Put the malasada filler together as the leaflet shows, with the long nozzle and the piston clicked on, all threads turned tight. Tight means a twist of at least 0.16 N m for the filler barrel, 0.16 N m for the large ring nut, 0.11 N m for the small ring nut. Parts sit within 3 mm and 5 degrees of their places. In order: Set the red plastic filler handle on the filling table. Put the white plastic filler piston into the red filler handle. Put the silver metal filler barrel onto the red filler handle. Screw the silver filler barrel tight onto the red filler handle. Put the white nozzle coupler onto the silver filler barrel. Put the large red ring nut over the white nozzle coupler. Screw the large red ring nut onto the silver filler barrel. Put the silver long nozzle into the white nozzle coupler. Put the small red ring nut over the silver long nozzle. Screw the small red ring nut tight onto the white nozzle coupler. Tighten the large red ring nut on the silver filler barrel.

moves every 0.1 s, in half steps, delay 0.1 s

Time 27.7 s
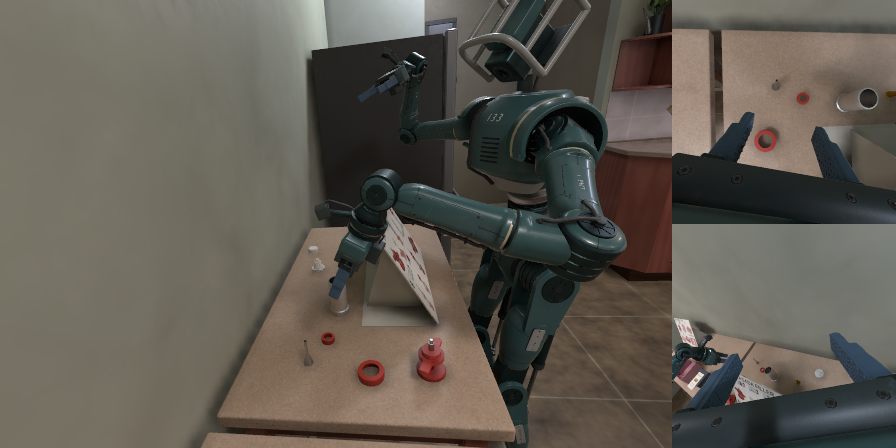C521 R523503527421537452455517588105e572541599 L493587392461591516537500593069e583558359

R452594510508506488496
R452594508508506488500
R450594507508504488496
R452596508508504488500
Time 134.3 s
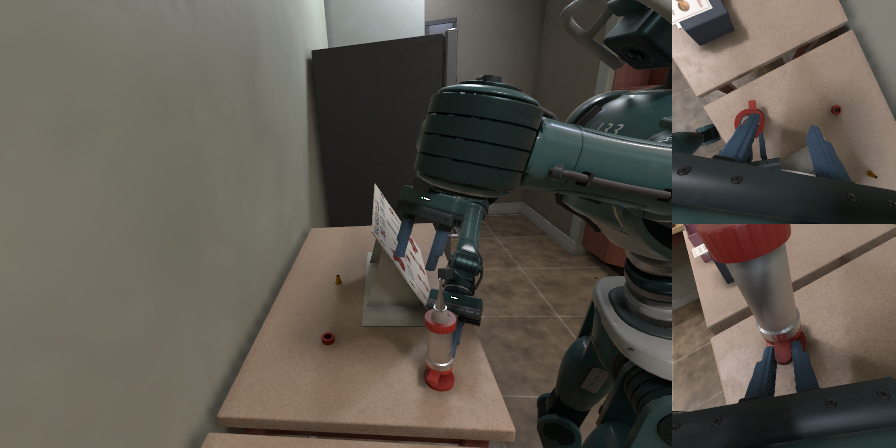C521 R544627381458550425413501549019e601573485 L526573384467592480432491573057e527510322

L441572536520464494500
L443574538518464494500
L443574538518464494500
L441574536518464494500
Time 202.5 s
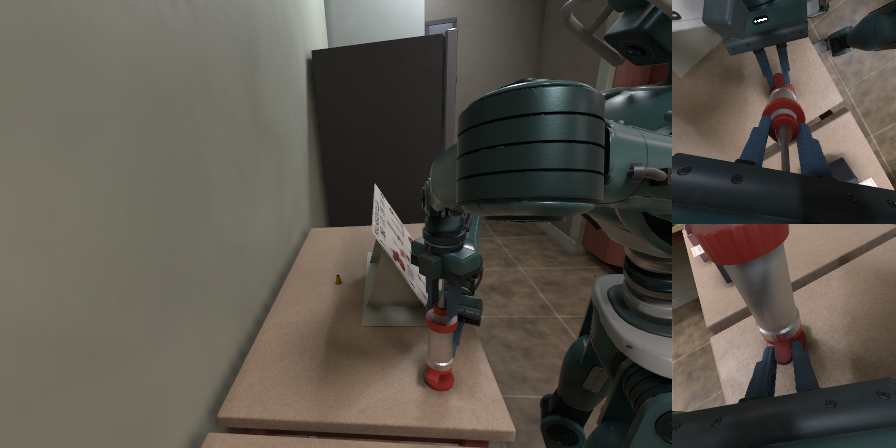C521 R544628381458551425413500549019e601572484 L539595376500600499550499413032e531511307

hold
hold
L502500500502498500521
hold
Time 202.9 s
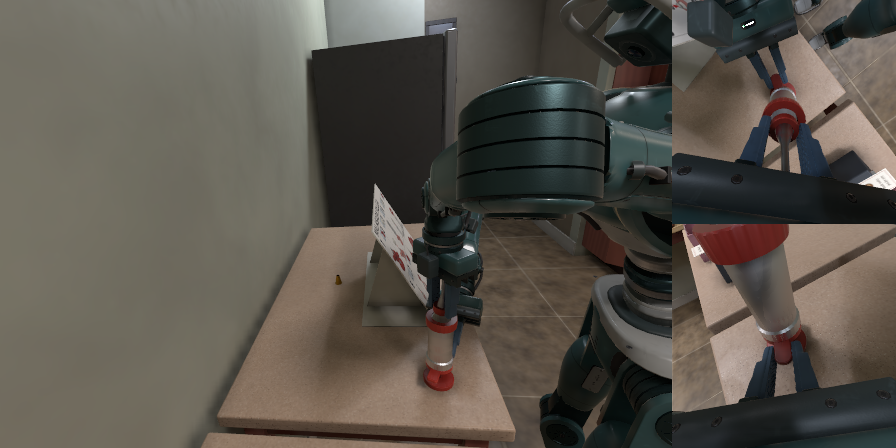C521 R544628381458551425413500549019e601572484 L539595376500600499544499410032e531511308

L500500500500500500500
hold
L500496500
L500480500
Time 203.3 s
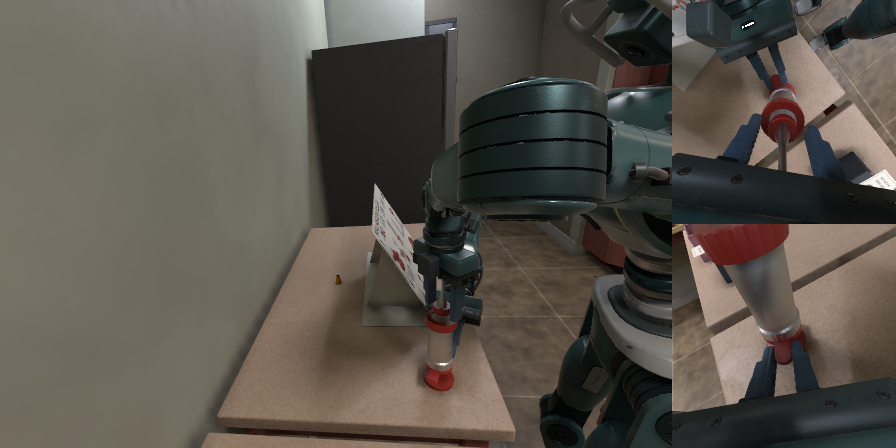C521 R544628381458550425413501549019e600571484 L540595376501600500544500410053e531511307

L500460500
L500438500
L498430500502500496508
L490458497506504483500
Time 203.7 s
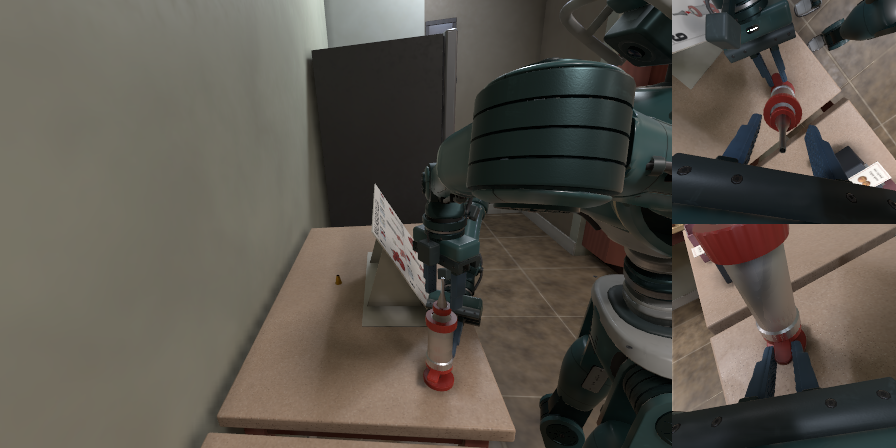C521 R544628381458550425413501549019e600571484 L539587376500600500544500410053e533508305

L477498492511510469515
L471536491514512460500e498542478
L471560491516512458508
L473564493516510462500
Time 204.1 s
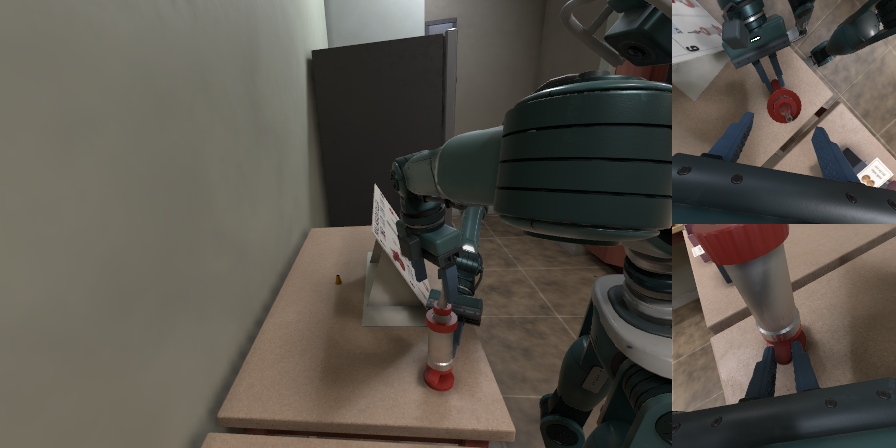C521 R544628381458551425413501549019e600571484 L535585375521597507538498408070e534513299

L475556492515508466503
L481542494512506475500
L487528495509506485500
L494514499505502493500
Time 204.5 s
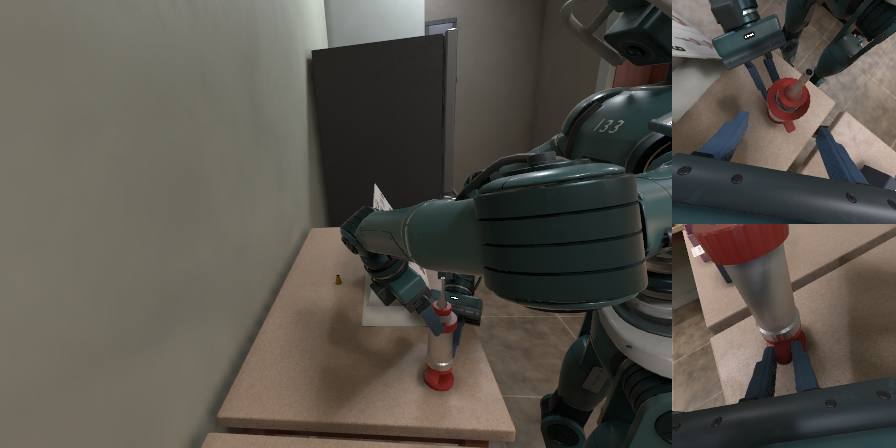C521 R544628381458551425413501549019e600571484 L530597374546587515532499405081e532523299

L498504500502500498500
hold
hold
L515504505500500500497
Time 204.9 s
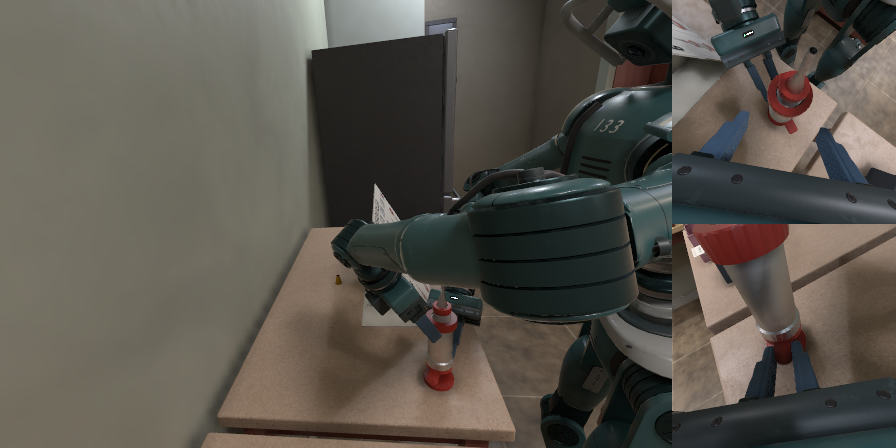C521 R544628381458550425413501549019e600571484 L529599373550585516531500405081e531525300

L529508509500500500495
L539510510
L541510512
L533508511
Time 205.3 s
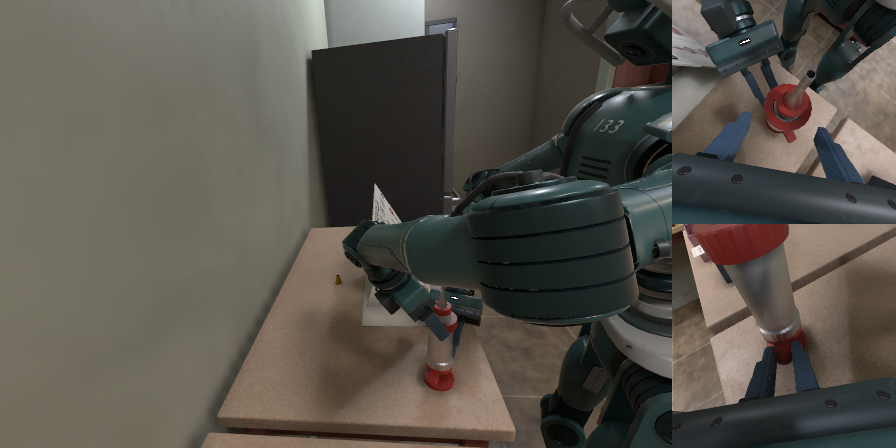C521 R544628381458550425413501549019e600571484 L535600375550585516531500405076e531526300

L521506506
L510504503
hold
hold
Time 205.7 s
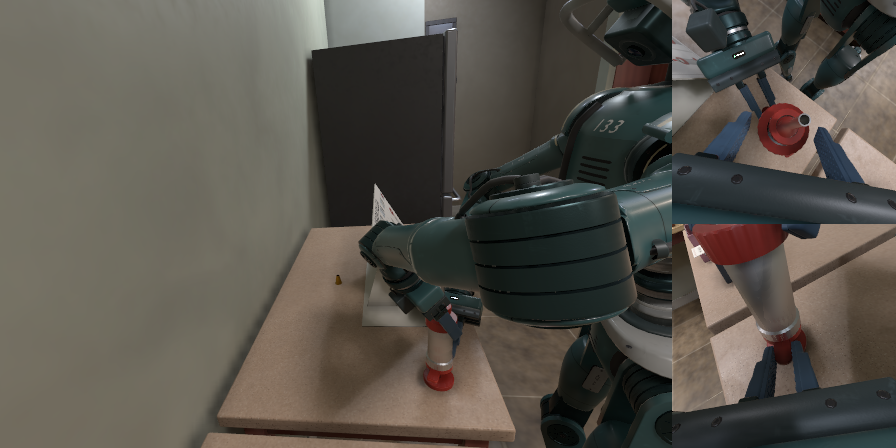C521 R544628381458550425413501549019e600571484 L540602377550585516531500405076e531526300

L500498500500500500460
L500498500500500500460
L500500500500500500460
L500500500500500500460
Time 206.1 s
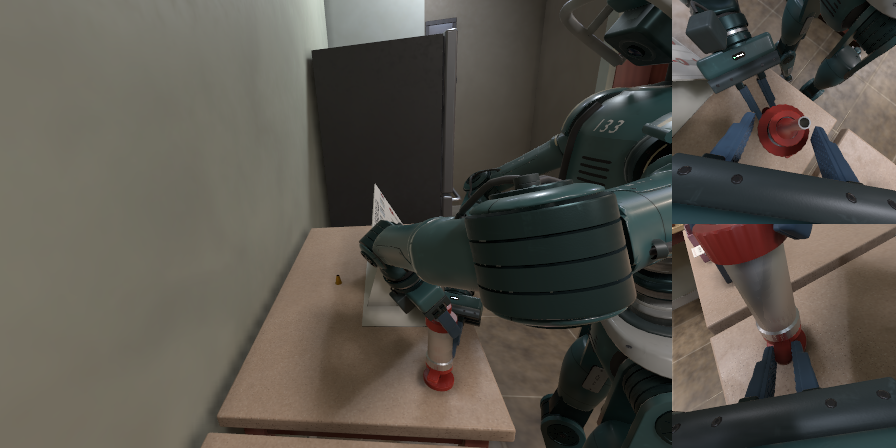C521 R544628381458550425413501549019e600571484 L540601377550585516531500405063e531526300

L500500500500500500460
L500500500500500500490
L500500500500500500490
L500500500500500500490
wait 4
L500500500500486500500e505492491
L500500500500472500500
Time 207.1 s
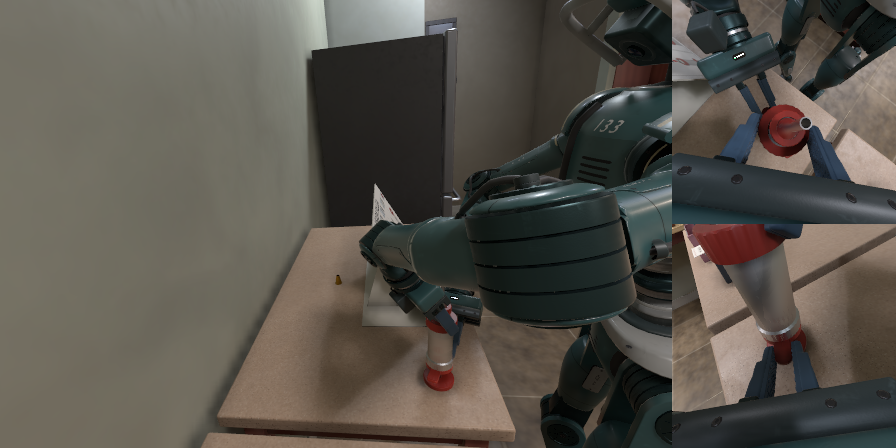C521 R544628381458551425413501549019e600571484 L540601377550585516531500405056e531526300

L498500500500466500500
L498500500498466500500
L498500500498466500500
L500500500498468500500
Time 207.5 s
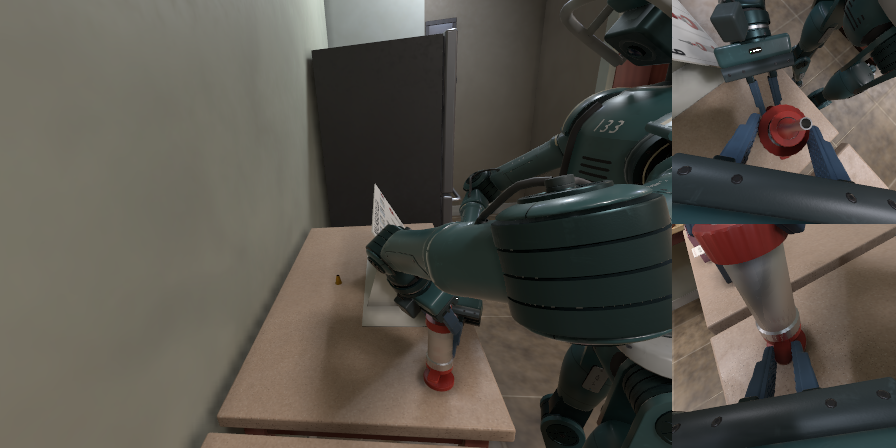C521 R544628381458550425413501549019e600571484 L540601377544585528552500415056e534525295

L500500498498480500500
hold
hold
L500500500
